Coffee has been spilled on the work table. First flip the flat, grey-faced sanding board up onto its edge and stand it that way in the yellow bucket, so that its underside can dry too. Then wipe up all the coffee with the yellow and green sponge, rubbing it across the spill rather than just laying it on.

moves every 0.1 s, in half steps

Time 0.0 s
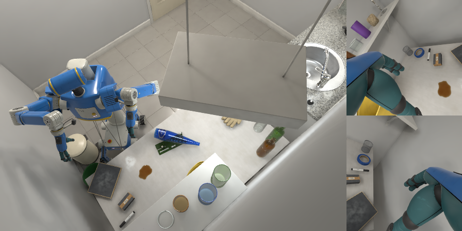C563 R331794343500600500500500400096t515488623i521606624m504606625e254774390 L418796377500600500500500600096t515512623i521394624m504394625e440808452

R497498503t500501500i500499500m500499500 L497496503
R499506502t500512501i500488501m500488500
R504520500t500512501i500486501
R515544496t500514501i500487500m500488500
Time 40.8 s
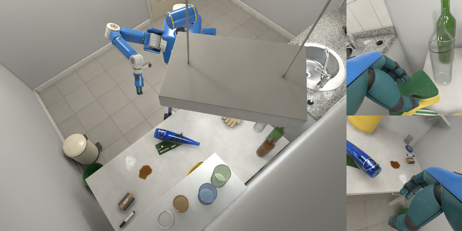C563 R416836468500600500489500401048t515515624i521578626m504579625e367784559 L618867462494593464401501517035t515479625i521430626m504428626e624844560

L374498433499526502500
L373498435499526502500
L374498433499526502500
L372498433499526502500
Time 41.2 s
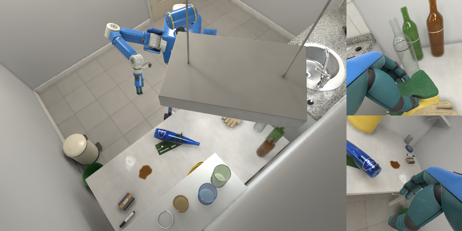C563 R416836468500600500489500401048t515515624i521578626m504579625e367784560 L590867447488593466406501535035t515479625i521430626m504428626e621838542

L369498431499526502500
L371500432499526502500
L372500433499526502500
L373498435499526502500
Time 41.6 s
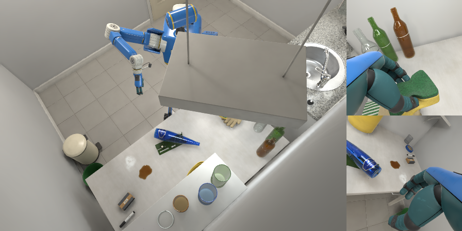C563 R416836468500600500489500401048t515515624i521578626m504579625e367784560 L565868433481593469414500551035t515479625i521430626m504428626e610847520

L370498434497526501500
L372498434497526501500
L373500435497526501500
L374498433499526502500e411500425
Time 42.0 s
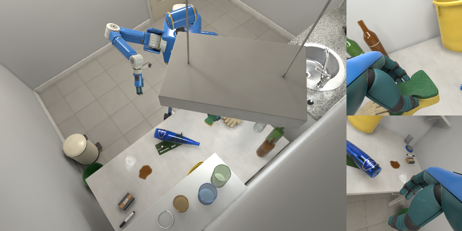C563 R416836468500600500489500401048t515515624i521578626m504579625e367784560 L539868420476593473424500566035t515479625i521430626m504428626e594852502

L374500433500524500500e409496433
L378498435497524501500e407490439
L386500441497522501500
L406500450497520501500
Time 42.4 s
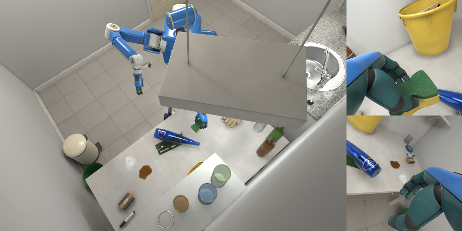C563 R416836468500600500489500401048t515515624i521578626m504579625e367784560 L515869407472593477436500577035t515479625i521430626m504428626e576850490

L432498466499514502500
L458498477499510502500
L483498490
hold
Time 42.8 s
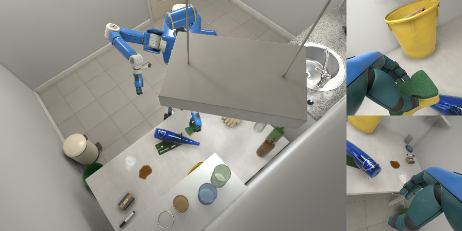C563 R416836468500600500489500401048t515515624i521578626m504579625e367784560 L507869403470593479440499580035t515479625i521430626m504428626e567849486

hold
hold
hold
hold
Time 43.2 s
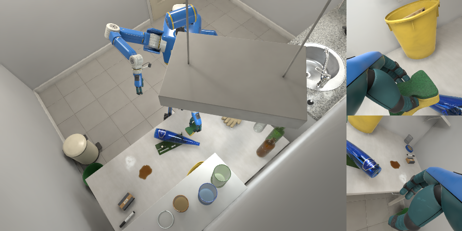C563 R416836468500600500489500401048t515515624i521578626m504579625e367784560 L507869403470593478440500580035t515479625i521430626m504428626e567849486

hold
L504498502
hold
L504498502
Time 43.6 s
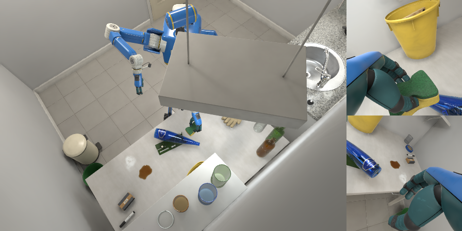C563 R416836468500600500489500401048t515515624i521578626m504579625e367784560 L507869403470593478440500580035t515479625i521430626m504428626e567850486

hold
hold
hold
B500499500
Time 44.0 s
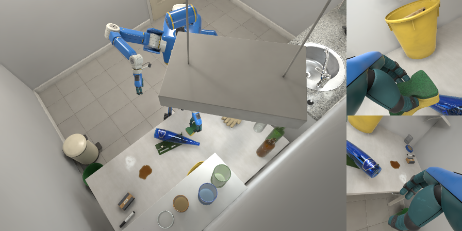C563 R416836468500600500489500401048t515515624i521578626m504579625e367784560 L507869403470593478440500580035t515479625i521430626m504428626e567850487

B502495502
B504490504
B506484505
B508478507
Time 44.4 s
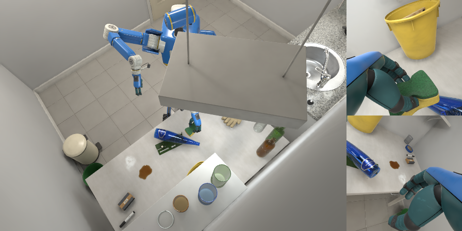C563 R414836466499600500490500400048t515515624i521578626m504579625e364784558 L505869402470593478440499580035t515479625i521430626m504428626e565850486

B511472509
B513467510
B514462512
B516457514
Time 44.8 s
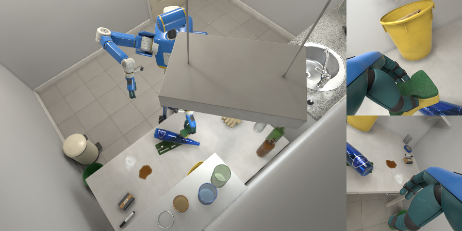C563 R402836460500600500493500400048t515515624i521578626m504579625e351784551 L496869398471593477437499578035t515479625i521430626m504428626e554850485

B518453515
B520449517
B522444518
B523440519
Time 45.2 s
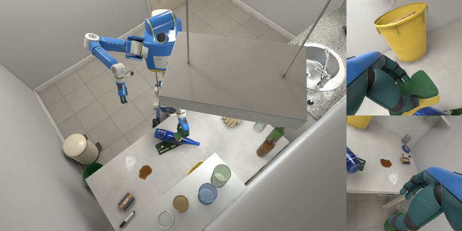C563 R387836450500600500498500400048t515515624i521578626m504579625e332784538 L483869393472593476433499575035t515479625i521430626m504428626e537850482

B525438520
B525436521
B526433522
B527430523
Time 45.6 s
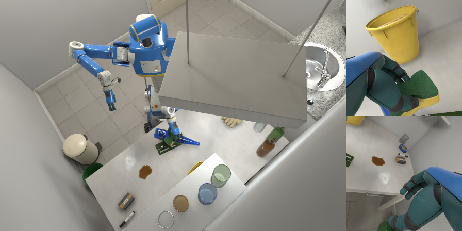C563 R367836436500600500504500400048t515515624i521578626m504579625e307784521 L467869385474593474429499570035t515479625i521430626m504428626e516850477

L497496501 B528430523
B529428523
B528428523
B529427523
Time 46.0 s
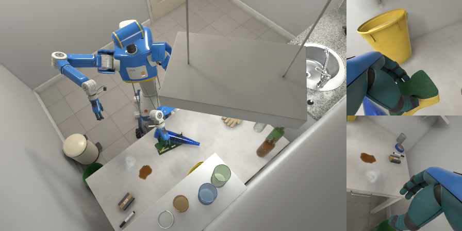C563 R346836418500600500511500401048t515515624i521578626m504579625e282784500 L450869374475593472424499565035t515479625i521430626m504428626e493850470

B528429523
B528430523
B528430523
B527432522
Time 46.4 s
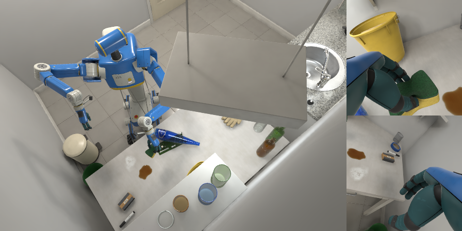C563 R328836401500600500518500402048t515515624i521578626m504579625e258784477 L434869363477593471420500560035t515479625i521430626m504428626e470850462

B526434521
B525435521
B524439520
B523442519
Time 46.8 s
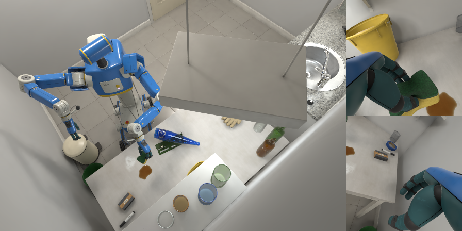C563 R313836385500600500523500403048t515515624i521578626m504579625e237784455 L421869354479593470417500556035t515479625i521430626m504428626e450850453

B521447517
B519450516
B517454515
B516458514
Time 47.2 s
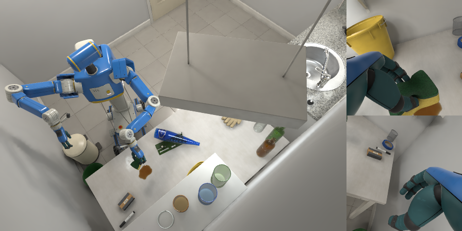C563 R300836370500600500528500404048t515515624i521578626m504579625e222784437 L410869344481593469414500551035t515479625i521430626m504428626e435850445

B514465512
B512469510
B510474508
B508480506
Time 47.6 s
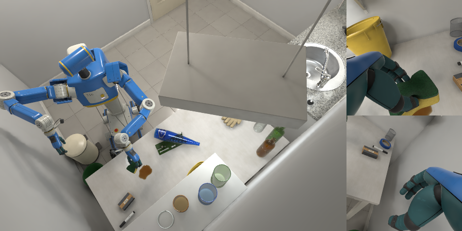C563 R294836361500600500530500405048t515515624i521578626m504579625e213784425 L404869338482593468413500549035t515479625i521430626m504428626e426850440

B506485505
B503491503
hold
hold
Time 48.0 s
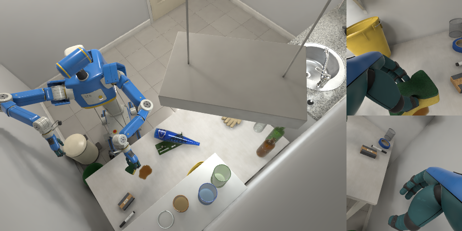C563 R292836358500600500531500405048t515515624i521578626m504579625e210784421 L402869336482593468412500548035t515479625i521430626m504428626e423850438

hold
hold
hold
hold
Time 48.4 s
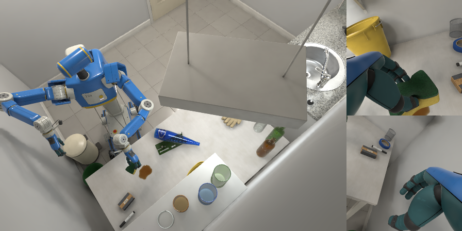C563 R293836359500600500531500405048t515515624i521578626m504579625e210784422 L403869337482593468412499548035t515479625i521430626m504428626e423850438

hold
hold
hold
L501516503
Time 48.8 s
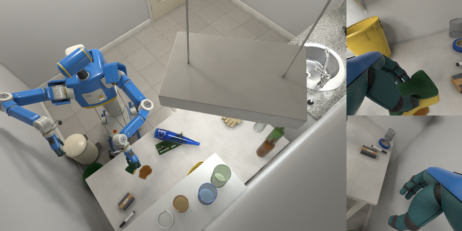C563 R292836359500600500531500405048t515515624i521578626m504579625e210784422 L403869337482593468412500548035t515479625i521430626m504428626e423850438

L501538503
L504570502
L504594500
L505612502
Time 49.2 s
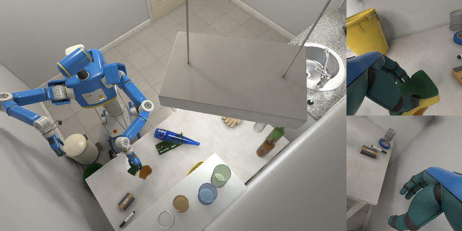C563 R292836359500600500531500405048t515515624i521578626m504579625e210784422 L403884337482593468412499548035t515479625i521430626m504428626e422856440

L504616502e491548516
L505612502
L504602502
L503588503
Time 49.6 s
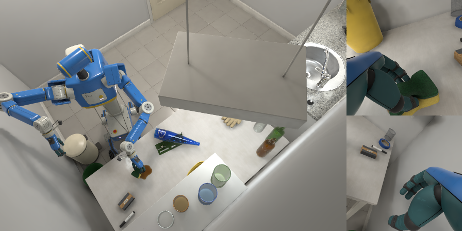C563 R292836359500600500531500405048t515515624i521578626m504579625e210784422 L404906336482593468412499548035t515479625i521430626m504428626e420865443

L504574502
L516554494
L528542486
L553522475
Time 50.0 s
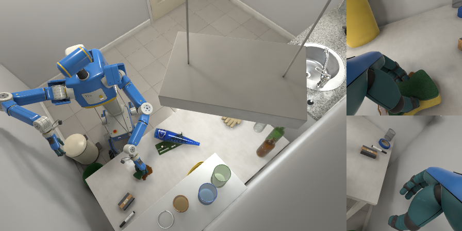C563 R292836359500600500531500405048t515515624i521578626m504579625e210784422 L407916335481593468413499549036t516481625i521431626m504430625e418870444

L570514470m500502500
L578508482e506482492
L571508507e523488512
L556506540
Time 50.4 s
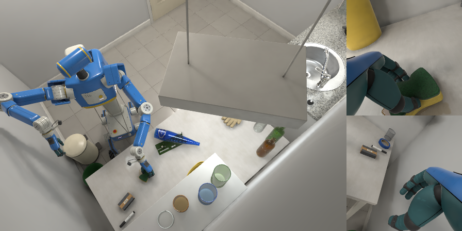C563 R292836359500600500531500405048t515515624i521578626m504579625e210784422 L419917332481593468413499549037t518482625i521431626m504430625e419867443

L533506563
L494506567
L461506559
L438506540
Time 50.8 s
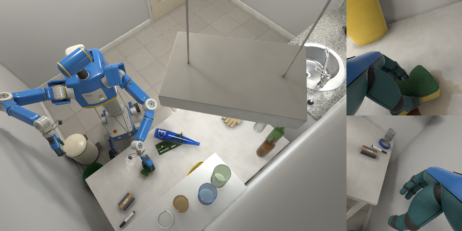C563 R293836359500600500531500405048t515515624i521578626m504579625e210784422 L417917343482593467412500548036t517479625i522428626m504427626e426870452

L430504519
L436504487
L451504457e459494449
L485504441
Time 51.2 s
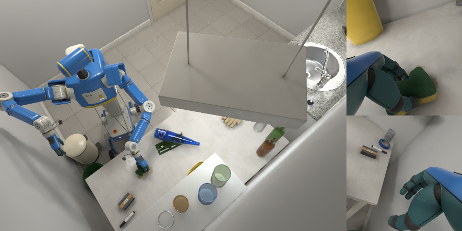C563 R293836359500600500531500405048t515515624i521578626m504579625e210784422 L408917341482593467412500548036t515479625i521428626m504427626e421871449

L521504442
L552504453
L568504469
L571504503t500491499
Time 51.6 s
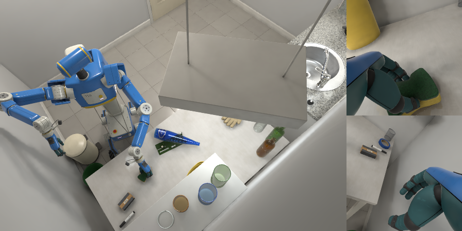C563 R292836359500600500531500405048t515515624i521578626m504579625e210784422 L415917331481593468413499549037t516482625i521430626m504429626e417867442

L562504534
L536506557
L504504565e540512553
L467504564e529514543
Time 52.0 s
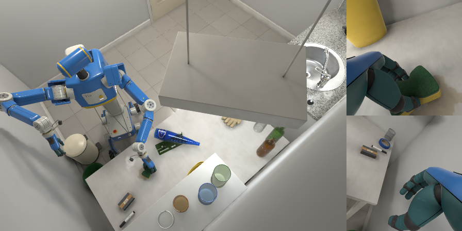C563 R292836359500600500531500405048t515515624i521578626m504579625e210784422 L421917340482593467412500548037t517480625i522429626m504428626e424869450

L441500559e516516533
L435490559e511514529
L444478563e517508531
L458474580e526504544
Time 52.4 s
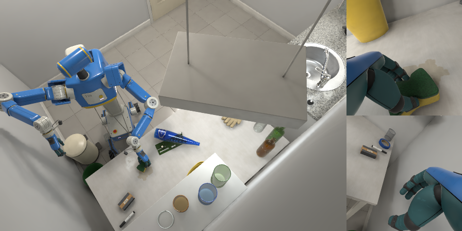C563 R293836359500600500531500405048t515515624i521578626m504579625e210784422 L411915350482593467412500548037t516480625i521429626m504427626e428871457

L469474594e533502558
L475482607e534504567
L475492607e531504568
L477508592
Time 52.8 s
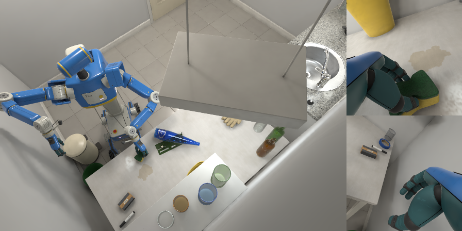C563 R292836359500600500531500405048t515515624i521578626m504579625e210784422 L404912372482593467412500548036t515480625i521430626m504427626e434872470

L482518571
L489520543
L495516522
L497512512
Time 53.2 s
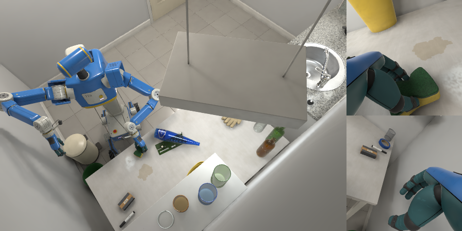C563 R292836359500600500531500405048t515515624i521578626m504579625e210784422 L402916379482593467412500548036t516480625i522429626m504427626e436874477

hold
hold
hold
Lt499495499i500502499m500502499
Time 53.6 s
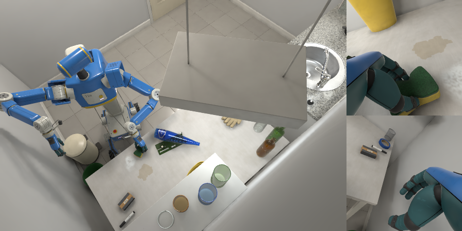C563 R292836359500600500531500405048t515515624i521578626m504579625e210784422 L402916379482593467412500548037t516480625i522429626m504427626e436874477

Lt499505500i500493500m500494500
Lt499515500i500484500m500485500
Lt499516499i499483499m500484499
Lt498514499i499486499m500487499
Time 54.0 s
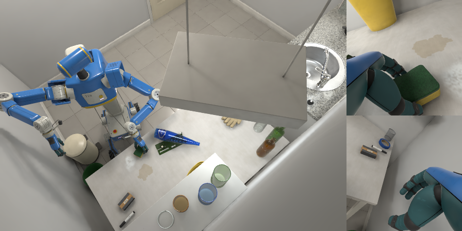C563 R292836359500600500531500405048t515515624i521578626m504579625e210784422 L402917380482593468412500548068t516494625i521411626m504411626e436874477

Lt499507499i500493499m500494499
Lt500502500i500499500m500499500
hold
L501492503t500499500
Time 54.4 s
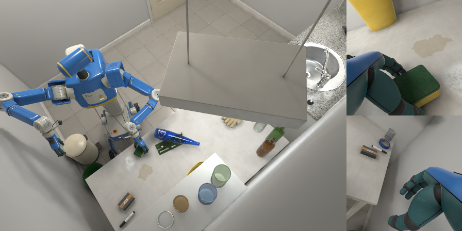C563 R292836359500600500531500405048t515515624i521578626m504579625e210784422 L402917379482593468412499548075t515499624i521408625m504408625e436874477

L502486505
L506470511
L510450517
L513430525e524462511
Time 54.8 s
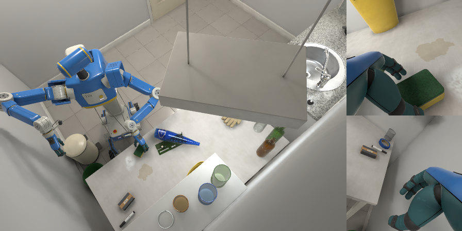C563 R293836359500600500531500405048t515515624i521578626m504579625e210784422 L404910382482593468412499548074t515498624i521408625m504408625e437872478

L515414531e527452512
L518406534e527448514
L518406534e525448518
L516418529
